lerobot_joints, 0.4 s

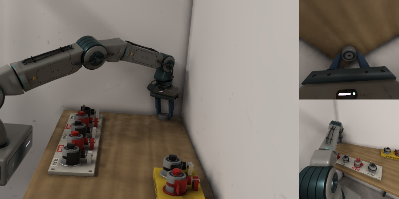R joints -28 64 18 41 -14 65 -17, 669 433 28, 11 16 -98, -83 55 0, 49. Torso joints 464. Camera 534 -1403 543, 4 97 -24, 100 -2 8
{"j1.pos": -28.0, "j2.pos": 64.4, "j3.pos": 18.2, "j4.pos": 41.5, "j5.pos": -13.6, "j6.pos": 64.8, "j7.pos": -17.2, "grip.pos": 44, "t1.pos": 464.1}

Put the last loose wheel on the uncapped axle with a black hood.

{"j1.pos": -27.8, "j2.pos": 62.7, "j3.pos": 18.3, "j4.pos": 43.5, "j5.pos": -13.5, "j6.pos": 64.4, "j7.pos": -16.9, "grip.pos": 39, "t1.pos": 464.3}
